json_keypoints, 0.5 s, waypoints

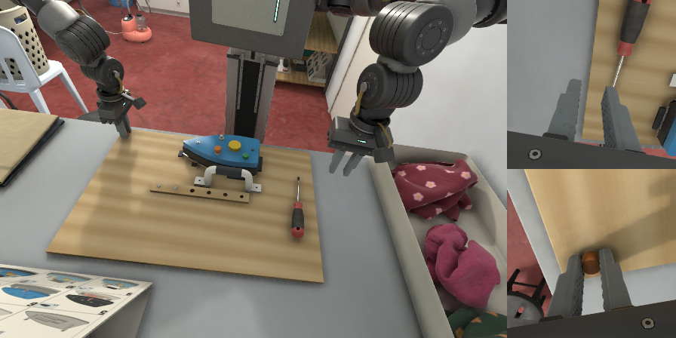R 384 -318 806, 0 0 -100, 99 11 0, 17. L 508 300 964, 0 0 -100, 0 -100 0, 22. Camera 917 126 1367, -66 -3 -75, -17 98 11
{"right": {"points": [383.7, -318.2, 926.4, 365.3, -320.1, 806.4, 401.9, -315.9, 806.4]}, "left": {"points": [508.7, 300.8, 1083.7, 508.3, 279.5, 963.8, 508.4, 321.2, 963.6]}}

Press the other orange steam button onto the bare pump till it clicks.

{"right": {"points": [383.3, -301.5, 954.3, 369.2, -302.9, 834.3, 397.1, -299.7, 834.3]}, "left": {"points": [508.8, 300.5, 1083.7, 508.4, 279.5, 963.7, 508.5, 321.1, 963.6]}}
